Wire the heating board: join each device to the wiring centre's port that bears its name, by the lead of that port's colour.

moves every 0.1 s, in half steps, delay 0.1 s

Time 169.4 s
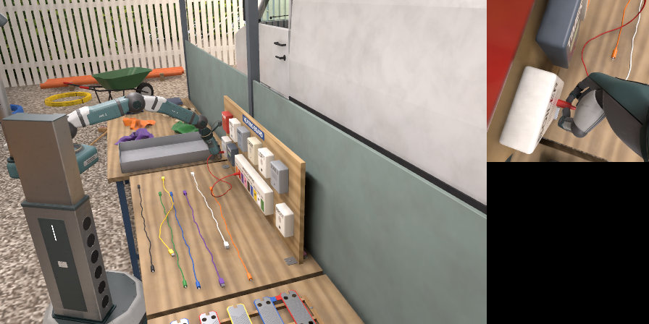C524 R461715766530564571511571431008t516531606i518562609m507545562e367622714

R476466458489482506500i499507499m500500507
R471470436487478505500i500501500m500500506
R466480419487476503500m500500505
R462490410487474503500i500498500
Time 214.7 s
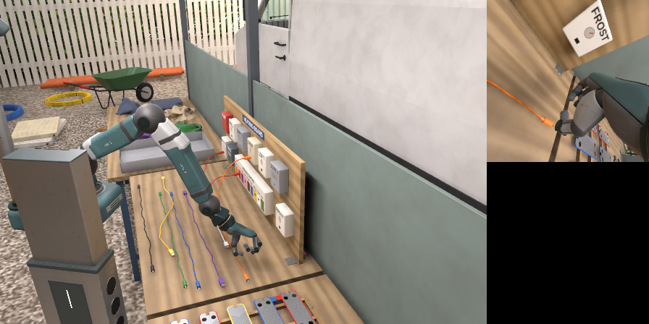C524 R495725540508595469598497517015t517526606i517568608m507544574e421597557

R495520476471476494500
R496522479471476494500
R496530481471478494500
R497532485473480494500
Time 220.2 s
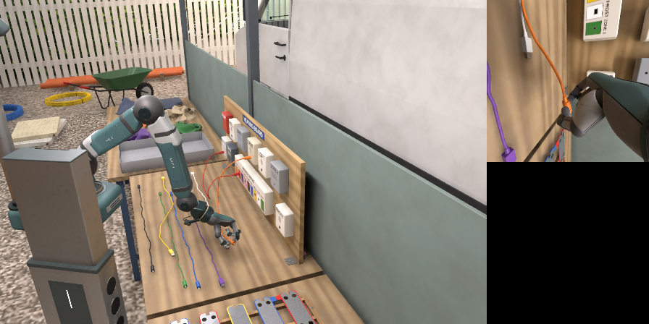C524 R480719560540575447577505564003t518533606i518558607m507545562e418590569

R455476597495474503500t501510494i502490494
R454478599495472503500
R456480599495472503500t501512494i502488494
R458480601495470503500
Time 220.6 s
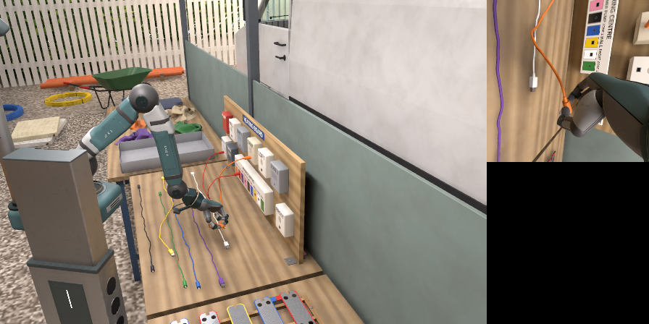C524 R471715578547574451565508576003t518534606i518558607m507545562e414585577

R460482602495470503500
R460484602495468503500
R461484604493468503500
R465486605495468503500
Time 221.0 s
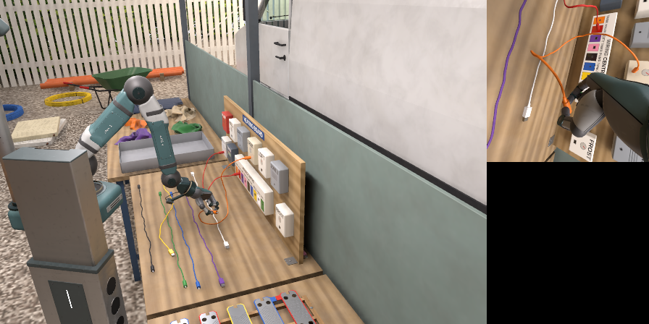C524 R462710601557572461544514589003t518533607i518558608m507545562e405579590

R465488605495468503500
R467488605493468503500
R471488608493468503500
R473490609493468503500
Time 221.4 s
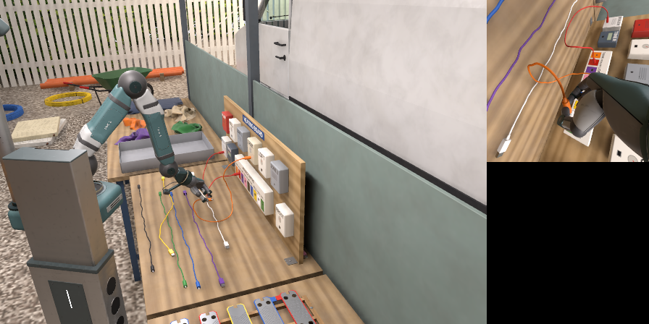C524 R457708620563572470524519595003t518533607i518558608m507545562e400577597

R477492610493470505500
R479494610493470505500
R481494610491472504500
R484496611491472504500
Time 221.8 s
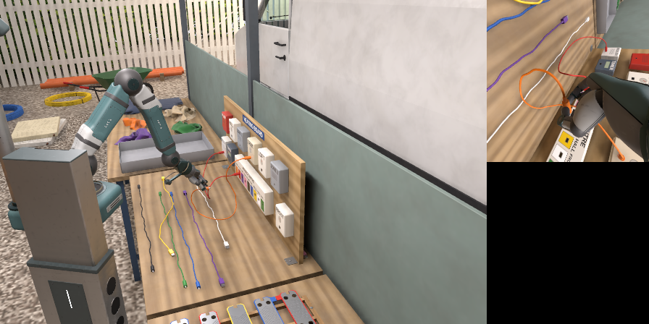C524 R452706643567572480503525597003t518533607i518558608m507545562e395577605

R488498612491474504500
R495500611491476504500
R503500611491478504500
R507502610489480504500
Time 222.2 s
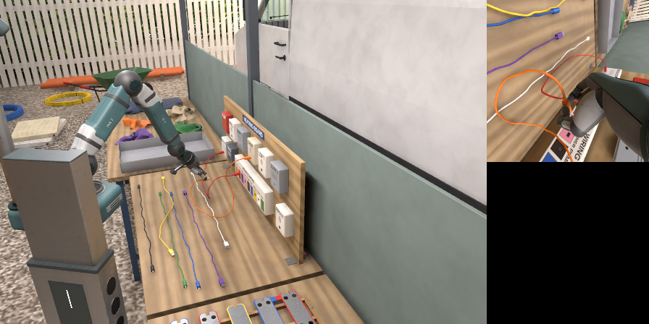C524 R451706666568572486484532593003t518533607i518558608m507545562e392580614

R515504610489482504500
R526506608489484504500
R538508602487486505500
R549510596487488505500
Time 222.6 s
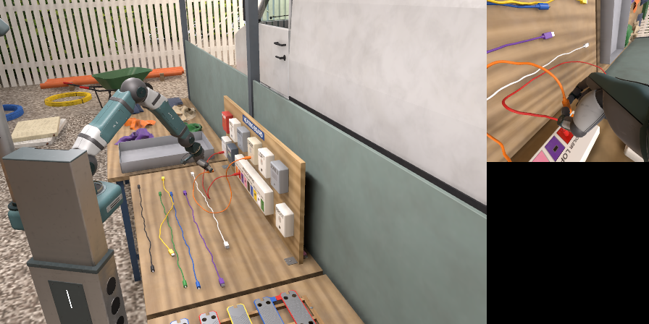C524 R458708691566574488470541586003t518533607i518558608m507545562e394592626

R557510586491492504500
R563508569493496503500
R561504550
R554500534500502500500
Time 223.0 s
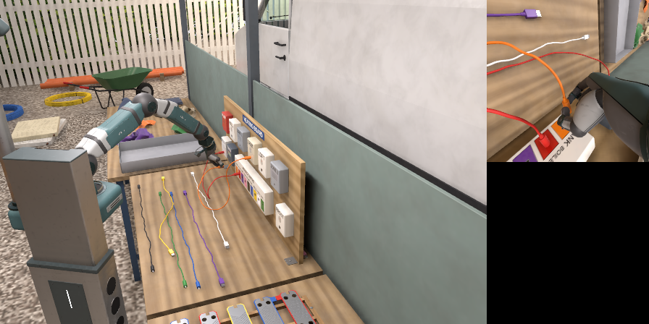C524 R470710705565575485466546582003t518533607i518558608m507545562e400609633

R539498519502504498500
R519498508
Rt500510494i502489494
Rt500507496i501493496
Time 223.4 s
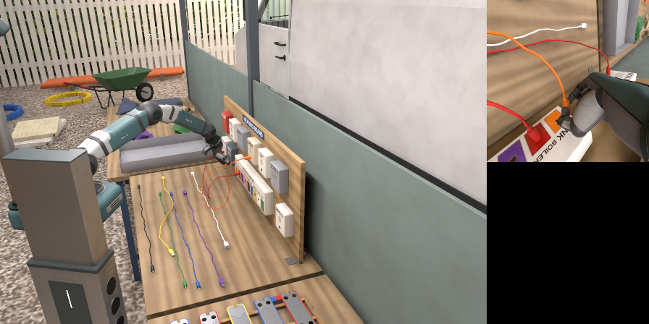C524 R475709708565575485468545583003t518533607i518558608m507545562e402615634

Rt500505497i501494497
hold
hold
R511514488494498501500
R521526478489496504500
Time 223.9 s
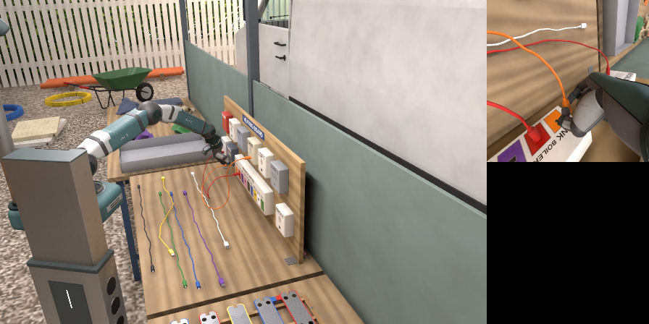C524 R475709708565574485468545583003t518533607i518558608m507545562e402615634

R525528477489496506500
R522520482491496504500
R516512491493498503500
R510508500
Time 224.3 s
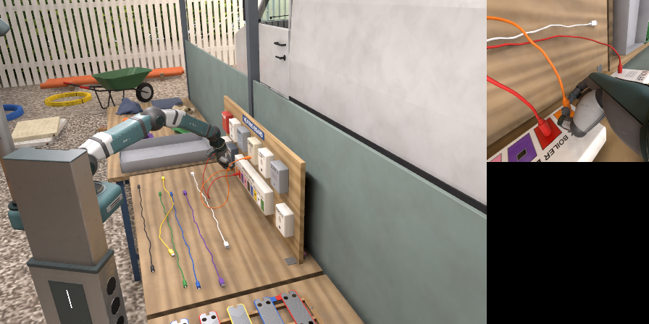C524 R480715703563575481464551578003t518533607i518558608m507545562e406623634

R505504503500500500500
R505502503
R507498504t499507496i501493496
R510500502t499505497i501494497
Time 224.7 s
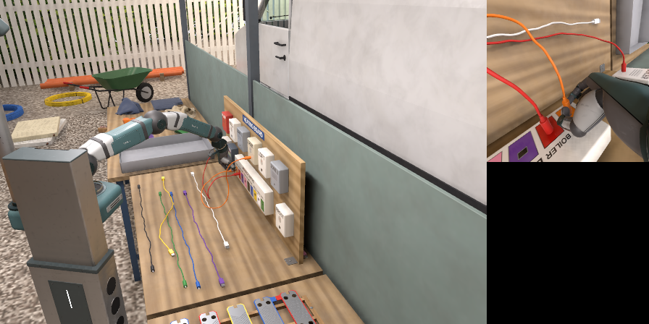C524 R481716704563575480464551578003t518533607i518558608m507545562e406625634

R510500502t499507497i501493497
R509500504t499508496i501492496
Rt500509495i502491495
Rt499510495i502490495
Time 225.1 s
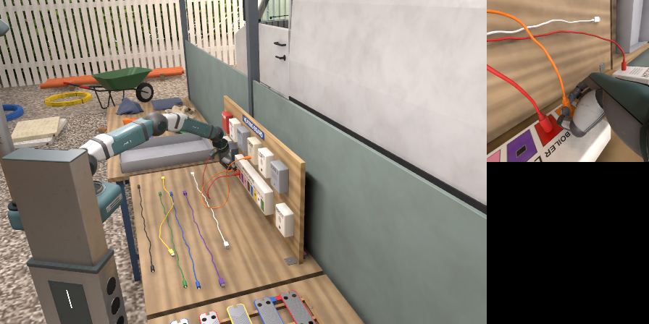C524 R482716704563575480464551578003t519533606i518558608m507545562e407627634

Rt499511494i502489494
Rt499512494i502488494
hold
R506498501500500500500
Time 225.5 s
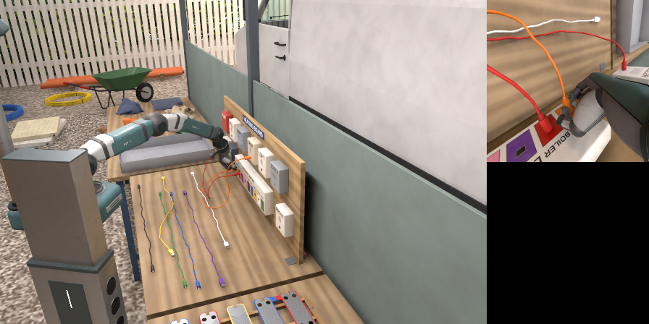C524 R482716704563575480464551578003t519533606i518557607m507545562e407627634

hold
hold
R510498502
R512498501t500518489i504483489m500500501
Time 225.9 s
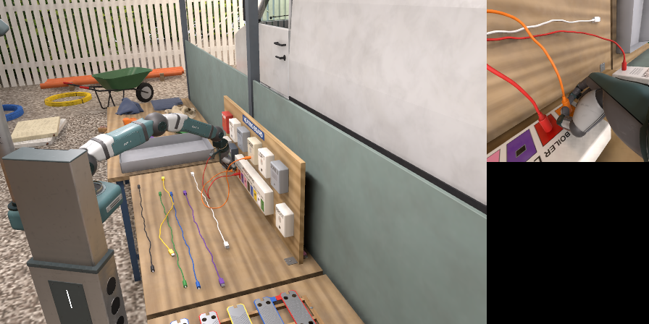C524 R482716704563575480464551578003t519533606i519557608m507545562e407627634

R514496501t501522486i505480486
R518496504i505478485
R522496505
R518496502500500500500i505478484
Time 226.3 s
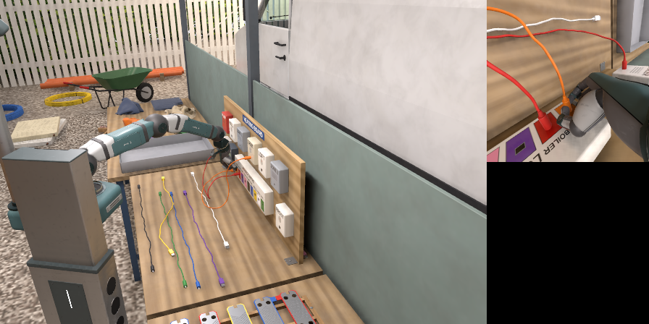C524 R484716704563575480464552578002t519534606i518558608m507545563e407629634

R516494501
hold
R516494499
hold
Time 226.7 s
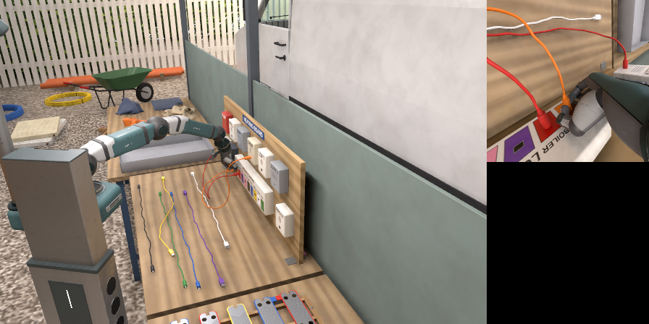C524 R484716705563575480463552577002t521535605i519558608m507545563e408631634

hold
R510496500
R502498498
R498498498
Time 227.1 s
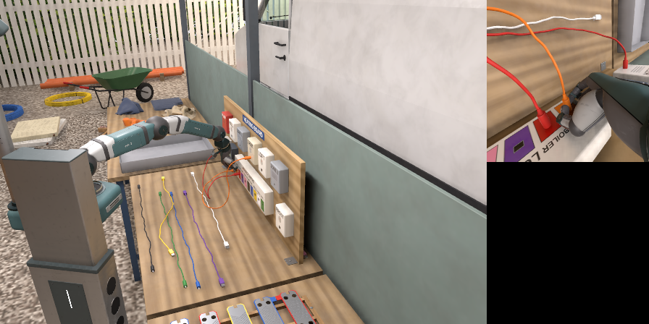C524 R484716704563575480464552577001t521535605i519558608m507545563e408629634

R497500497
R494500499
hold
hold
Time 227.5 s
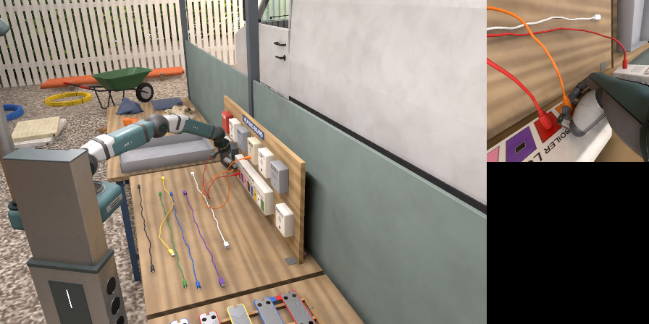C524 R484716704563575480464551578001t519535606i519558608m507545563e407628634

Rt501516490i503482489
R500498500t500506497i501493497
Rt500499500i500501500
R498496500t500496501i499503500
R498492498t500495501i499505500
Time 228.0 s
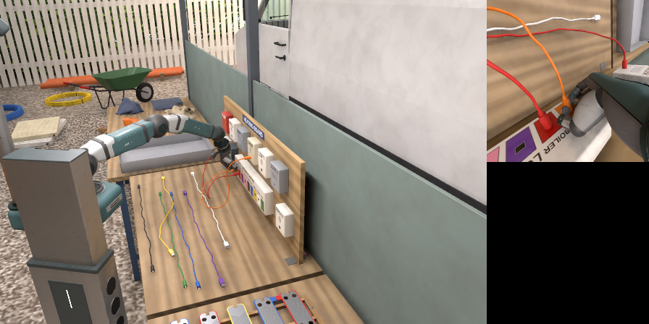C524 R484715704563575480464551578003t519534606i518559609m507545563e407628634

R495484497t499491500i499510499m500499505
R489472496t499494501i499509498m500500506
R485464495t498497500m500500506
R483462494500500500500i500501500m499500506
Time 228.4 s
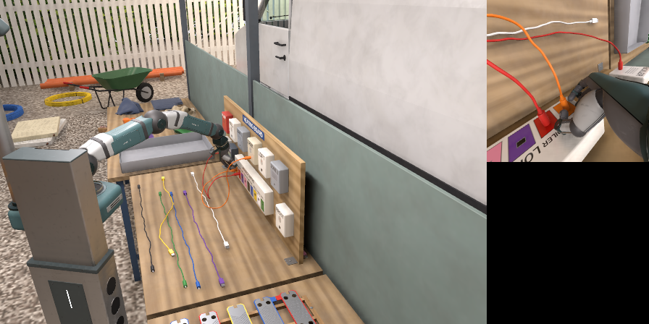C524 R482710703563575480464551578016t518526607i517569607m507545569e406621633

R484464497i500498500
R490478498m500499504
hold
hold
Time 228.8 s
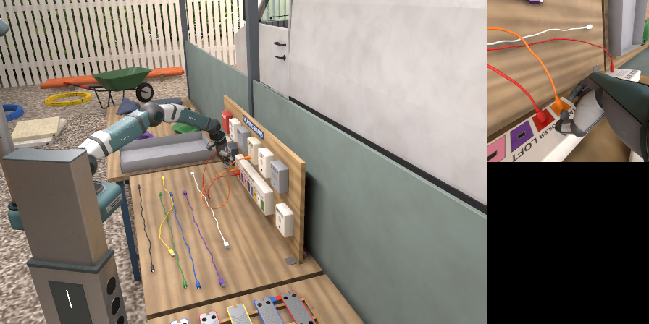C524 R479705703563575480464551578014t517526607i517568607m506544573e405616632

R500500500500500500500m500500501
hold
hold
R491482492502504498500
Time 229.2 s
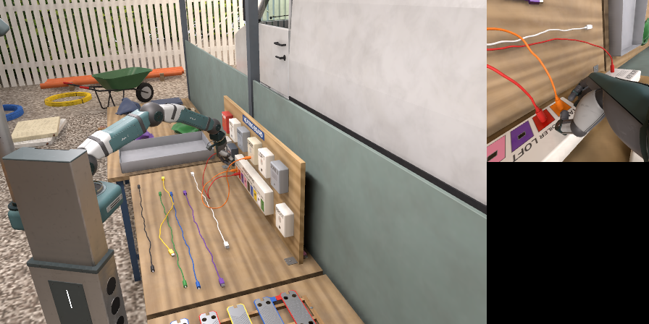C524 R479705703563575480464551578014t517527607i517568607m506544574e405616632

R483468482506508499500
R476464458513514497500
R473474437517522496500
R472488420519526498500
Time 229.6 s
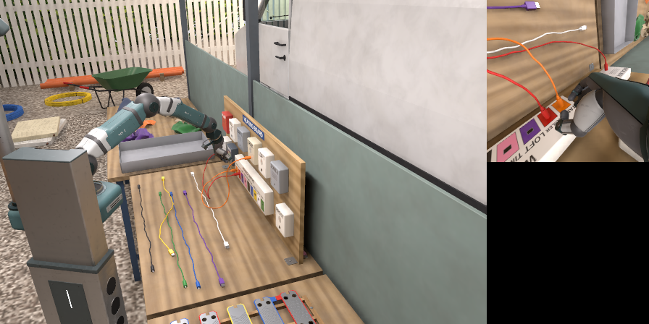C524 R476700697563575481471546584014t517527607i517568607m506544574e402605629

R473504415521528498500
R474520411521530498500
R474526411520530500500
R472530410520530500500
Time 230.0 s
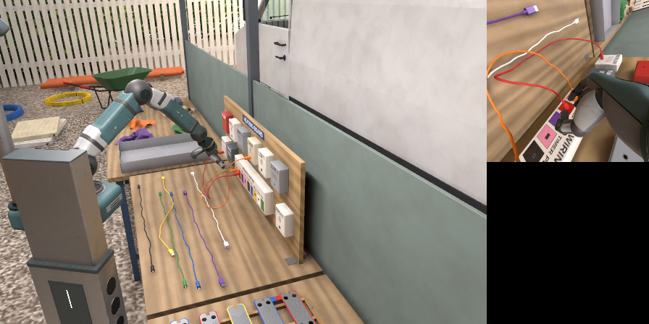C524 R470702679560577480490532594014t517527607i517568607m506544574e398590620

R470528418518526500500
R483518447512516501500
R494508480
R501502496500502500500
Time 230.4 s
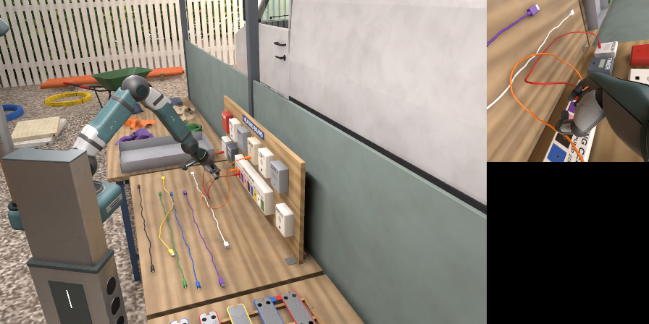C524 R465706665557580480505521598014t517527607i517568607m506544574e398585614

hold
Ri500500501
Rt501497504i499504506
Rt501488513i498515515
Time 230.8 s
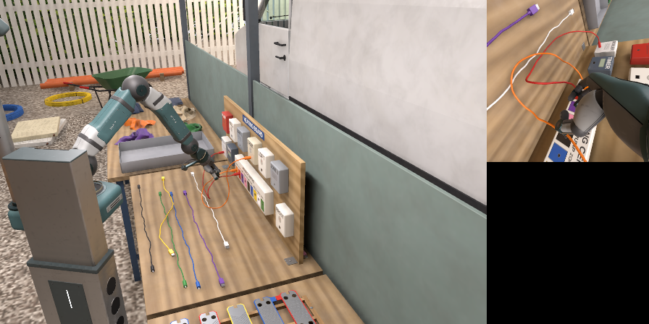C524 R465706665557580479505521598015t517526607i517569609m506544574e398585614

Rt500474517i498529516
Rt498467513i499532510
Rt499474505
Rt498485500i501510499
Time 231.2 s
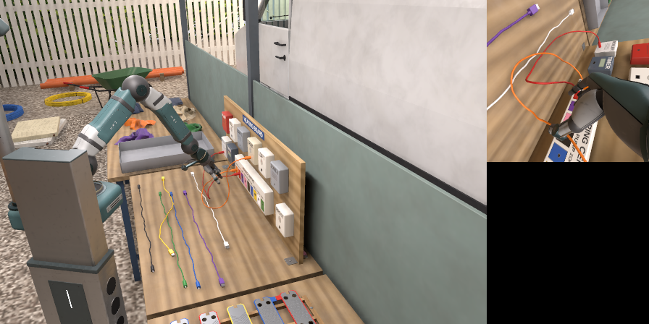C524 R465706665557580479505521598064t516494625i515603624m506544574e398585614

Rt499493498
Rt499497499
R497502495502502500500t500507501i500495501
R485514466508512500500t500515502i500483502
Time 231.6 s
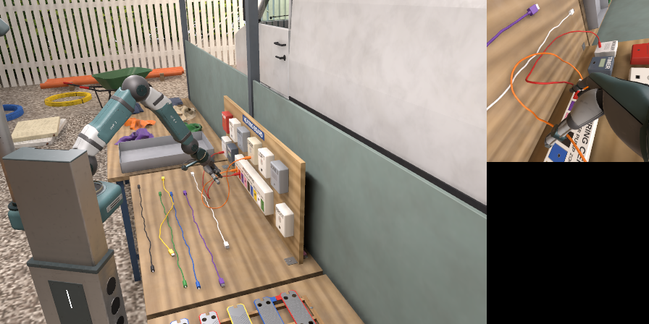C524 R465706665557580479506521598070t516489623i516604624m506544574e398585614

R469526432516522501500
R457530415520528502500i500487500
R451530412522528503500i500490500
R451528412520528502500i500489500
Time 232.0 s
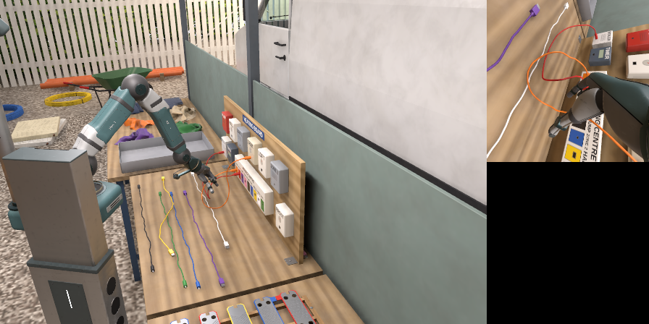C524 R456712649552583481524508597046t516504627i516586625m506544574e399583610

R456524417516524501500t499501498i499488500
R473514445510516502500t500506499i500489500
Rt500508499i500488499
Rt500509500i500494500
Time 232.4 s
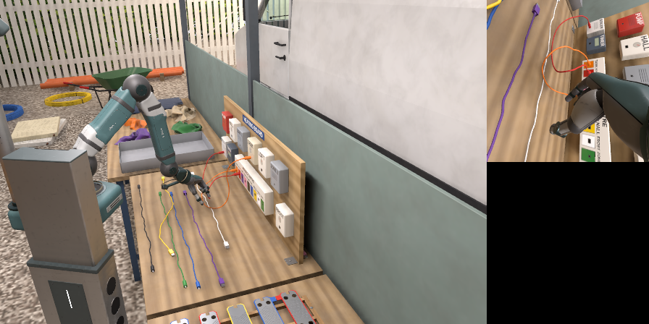C524 R450715638549585482535500594037t515507625i515574626m506544574e401583608

Rt500510500i500495500
Rt500511500
Rt500511500
Rt500501500i500497500
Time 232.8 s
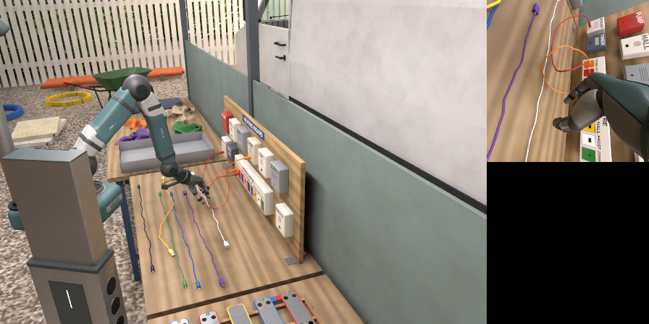C524 R450716638549585481535500594022t516518625i515568626m506544574e401583608

Rt501512497i502486496m500500498 B500500503
Rt500504499i500496499m499500500 B500500514
Rt501517496i502488496m500500498 B500500530
R498500502t499500501i498508502m500500501 B500500545
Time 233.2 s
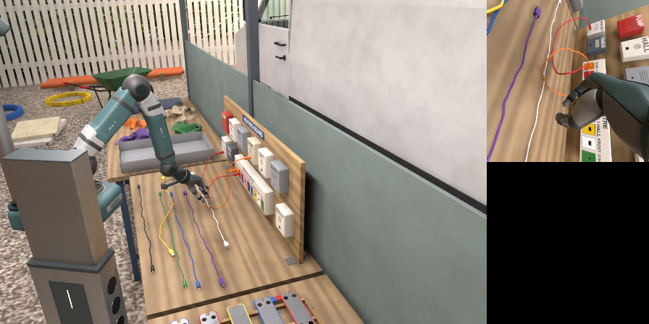C524 R448716640549585483533501595010t516527623i516560624m506544573e400583608

Ri499508502 B500500557
Rt499494502 B500500566
R500500500 B500500571
B500500573
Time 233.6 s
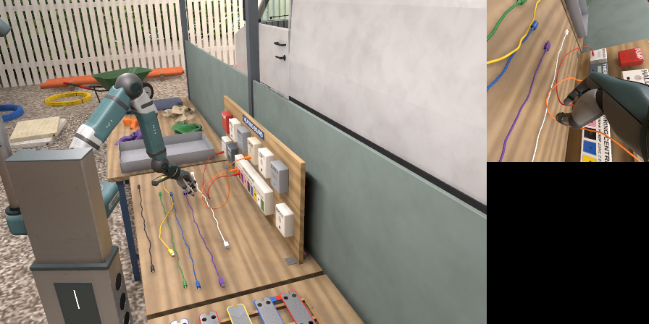C524 R432716657551585491516501599013t515527624i516567626m506544574e391583616

B500500571
B500500566
B500500557
B500500546
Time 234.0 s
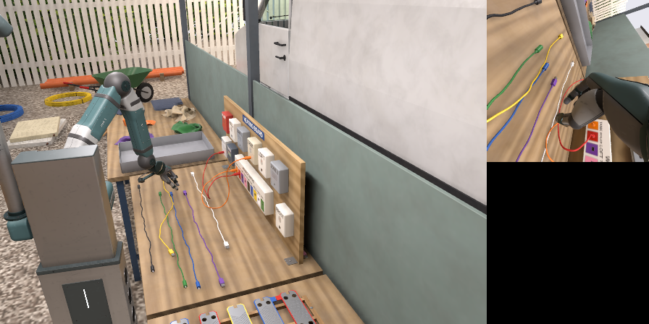C524 R408716673552585503494501600014t515527624i516567626m506544574e376583625

B500500531
R500500500 B500500515
R502500500 B500500504
B500500501
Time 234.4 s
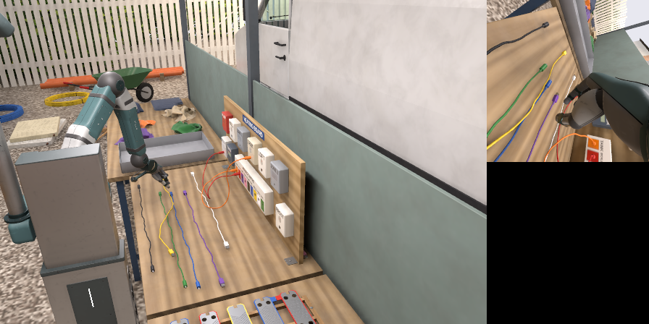C524 R401716677552585506488501599014t515527624i516567626m506544574e371583627

R500500500 B500500502
B500500505
B500500507
B500500508
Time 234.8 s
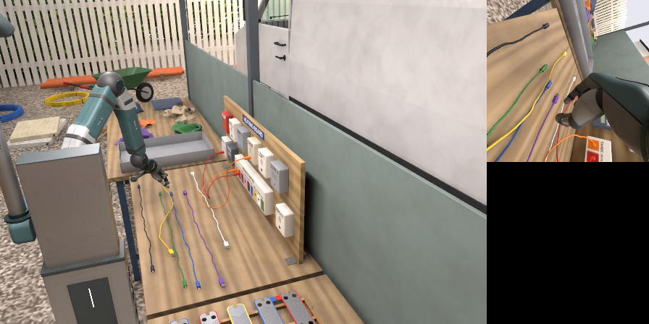C524 R400716677552585507486501599014t515527624i516567626m506544574e371583627

B500500509
B500500511
B500500512
B500500513
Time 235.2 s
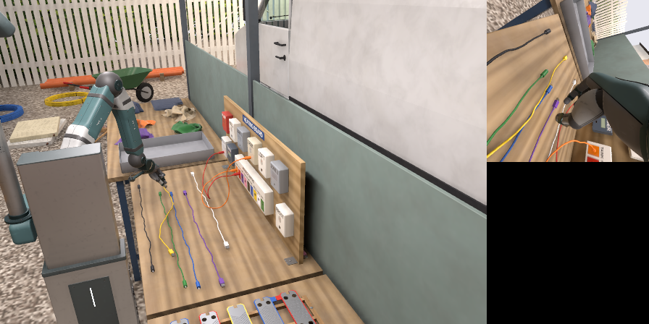C524 R397716679552585508484501599014t515527624i516567626m506544574e369583628

B500500514
B500500515
B500500516
B500500517
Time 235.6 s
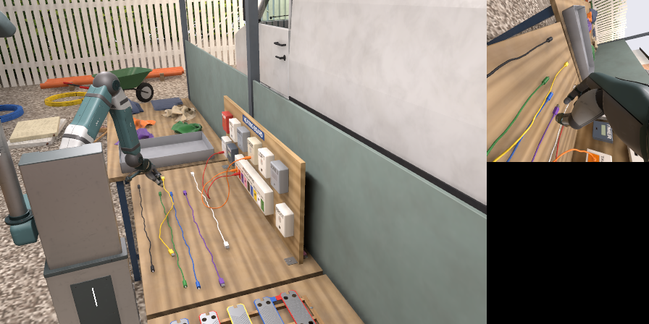C524 R391716681551585510479501598014t515527624i516567626m506544574e366583629

B500500518
B500500518
B500500518
B500500518
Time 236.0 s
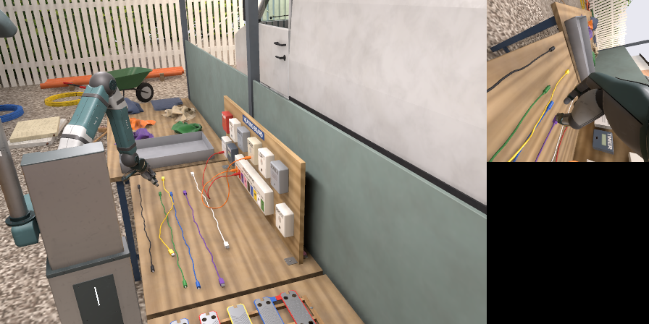C524 R385716683551585513475501597014t515527624i516567626m506544574e363583629

B500500518
B500500518
B500500518
B500500517
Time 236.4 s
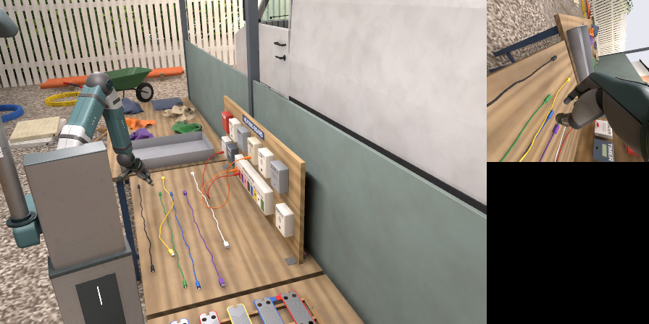C524 R378716685550585516469501595014t515527624i516567626m506544574e358583630

B500500517
B500500516
B500500516
B500500514
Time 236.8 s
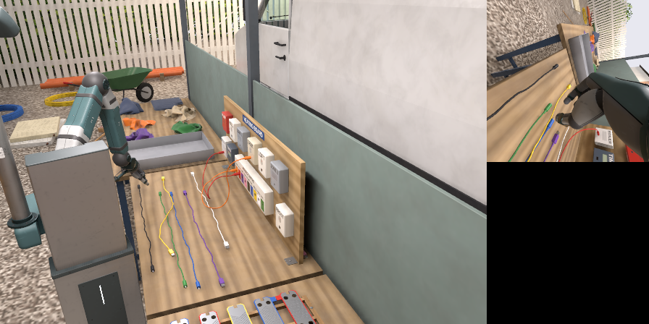C524 R372716686549585518464501593014t515527624i516567626m506544574e354583631

B500500513
B500500512
B500500512
B500500510
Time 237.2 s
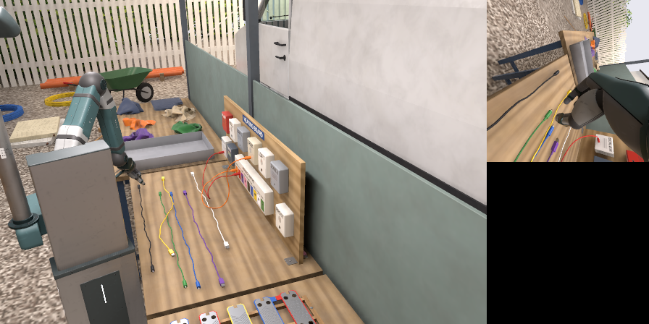C524 R367716687548585520461501592014t515527624i516567626m506544574e352583631

B500500508
B500500507
B500500506
B500500504
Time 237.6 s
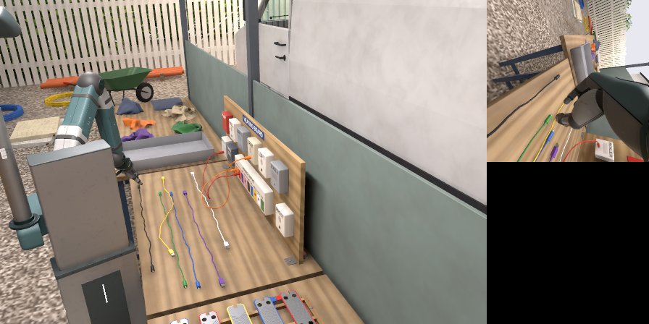C524 R364716687548585521459501591014t515527624i516567626m506544574e350583631

B500500502
hold
hold
hold
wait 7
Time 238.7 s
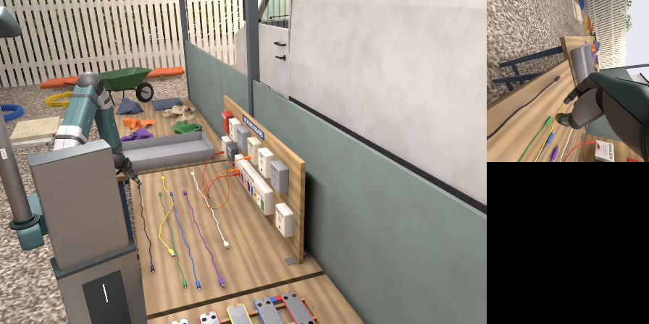C524 R364716688548585521459501591014t515527624i516567626m506544574e350583631

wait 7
R502498502502502502500
R508492520506512509500
R516486538511520517500
R524494550512526521500
R530502553511526523500
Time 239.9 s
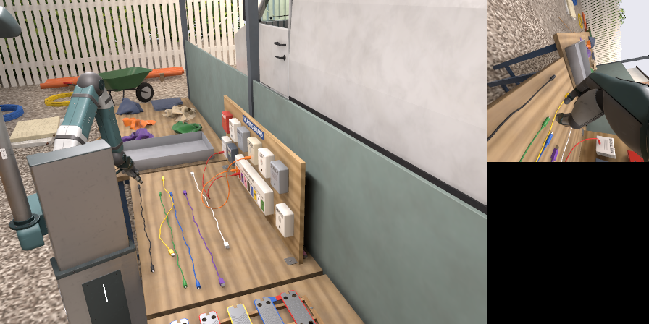C524 R366714693543588521468493595014t515527624i516567626m506544574e351584632

R533510554513526523500
R533514554514526521500
R535516555514526521500
R538516553515526524500
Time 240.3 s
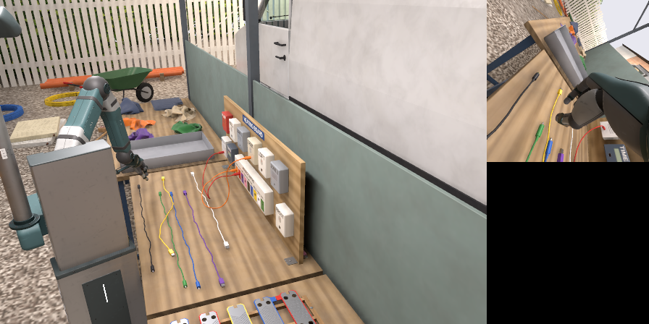C524 R371716703533592522487482597014t515527624i516567626m506544574e354588635

R538516551515526524500
R538516551515526524500
R539518549513524523500
R539518545513524523500
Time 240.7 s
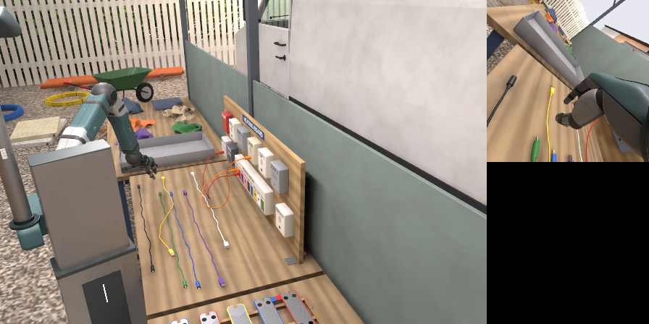C524 R380720716519594527513471595014t515527624i516567626m506544574e360599641

R540516543515524524500
R540514541515524524500
R541514539515524524500
R541514537515524524500
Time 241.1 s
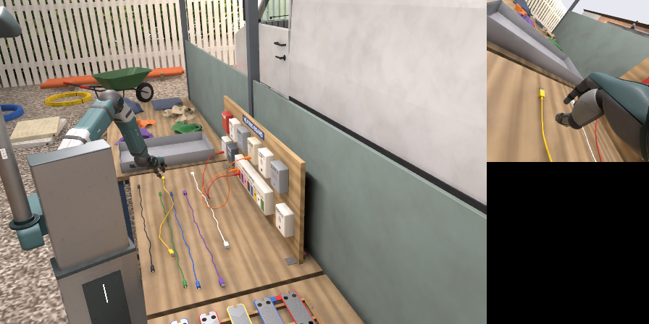C524 R387724726508594534535466587014t515527624i516567626m506544574e364607644

R542512535515524524500
R542512533517522524500
R540510531517522524500
R541510529515522526500
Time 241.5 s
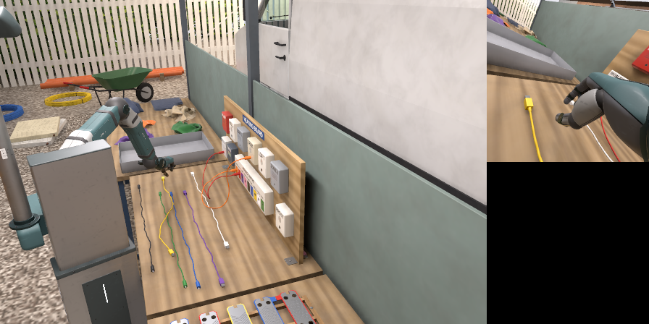C524 R395726734498590544555465576014t515527624i516567626m506544574e368615646

R541508527515522526500
R540506523517522526500
R541506521517522526500
R539506519515520526500
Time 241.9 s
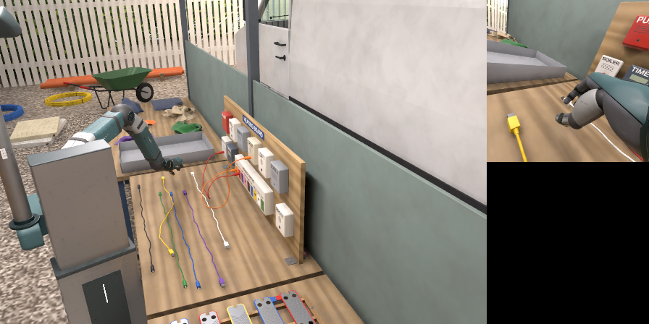C524 R402728739490584553571469563014t515527624i516567626m506544574e371620646

R537506516515520526500
R538506514517520526500
R536504512517520526500
R532506511517520526500
